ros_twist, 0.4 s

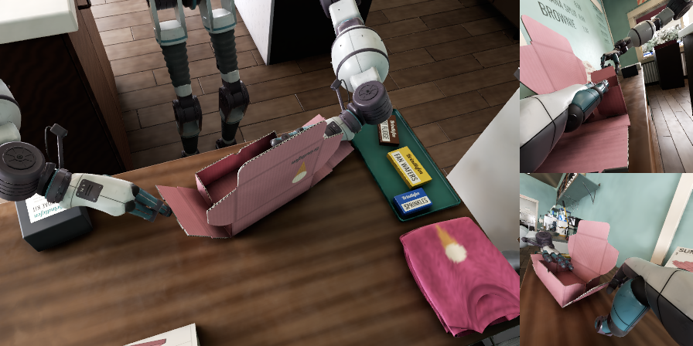R 657 -338 89, 5 52 -85, 73 56 39, 35, tips 21 20 153, 22 96 155, 9 54 92. L 614 26 -13, -10 -49 -86, -38 82 -42, 35, tips 72 -128 91, 37 -177 119, 6 -189 126. Base. Camera 1097 -327 835, -48 26 -84, 42 91 4

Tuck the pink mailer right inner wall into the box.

right_twist: {linear: {x: -0.006, y: 0.095, z: 0.056}, angular: {x: -0.26, y: -0.31, z: 0.52}}
right_gripper: {position: 0.035}
right_thumb: {thumb_x: 0.000, thumb_y: 0.000, thumb_z: 0.000}
right_index: {index_x: 0.000, index_y: 0.000, index_z: 0.000}
right_middle: {middle_x: 0.000, middle_y: 0.000, middle_z: 0.000}
left_twist: {linear: {x: 0.000, y: 0.000, z: 0.000}, angular: {x: 0.00, y: 0.00, z: 0.00}}
left_gripper: {position: 0.035}
left_thumb: {thumb_x: 0.003, thumb_y: 0.001, thumb_z: 0.000}
left_index: {index_x: 0.000, index_y: 0.000, index_z: 0.000}
left_middle: {middle_x: 0.000, middle_y: 0.000, middle_z: 0.000}
cmd_vel: {linear: {x: 0.000, y: 0.000}, angular: {z: 0.000}}
